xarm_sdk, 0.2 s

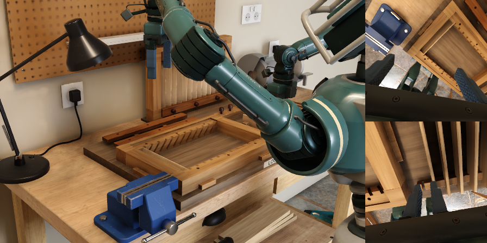R 361 -162 115, 0 3 -100, 1 -100 -3, 17. L 420 317 347, 0 0 -100, 50 -87 0, 110. Base. Camera -411 1038 621, 67 -65 -36, -69 -72 2
right.set_servo_cartesian([361.3, -161.9, 115.1, -178.4, 0.0, 0.3])
right.set_gripper_position(130)
left.set_servo_cartesian([419.8, 317.5, 346.8, -180.0, -0.2, 29.9])
left.set_gripper_position(850)
base.move(0.0, 0.0, 0.0)

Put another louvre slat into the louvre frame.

right.set_servo_cartesian([361.1, -174.6, 90.1, -179.9, 0.0, 0.5])
left.set_servo_cartesian([420.2, 317.6, 346.8, -179.9, -0.2, 29.9])
base.move(-0.1, -0.2, 0.0)
